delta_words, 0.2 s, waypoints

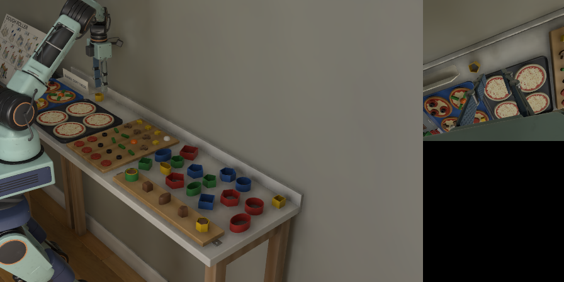R -405 870 2016, -1 100 -1, 62 0 -78, 43. Base. Camera 968, 2 48 88, 100 -5 0

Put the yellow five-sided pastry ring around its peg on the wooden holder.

R left 14 down 20 away 43 tipaway 1 cw 2
